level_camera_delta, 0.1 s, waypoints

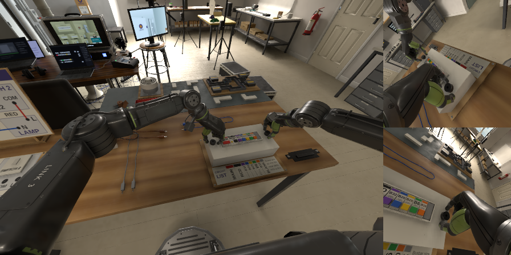R 344 468 413, 0 100 -1, -1 1 100, 20, tips 16 22 124, 16 71 125, 6 43 68, -10 42 59, -22 40 54. L 90 469 360, 0 100 1, -99 0 16, 20, tips 15 -23 124, 15 -71 125, 7 -43 68, -10 -41 60, -22 -40 54. Camera 565, 0 73 69, 100 0 0

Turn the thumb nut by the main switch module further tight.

R502501500500479501501t500499500i500500500m500500504r500498502l500500503 L501500501500485500501t500501500i500499500m499500504r500499502l500500501
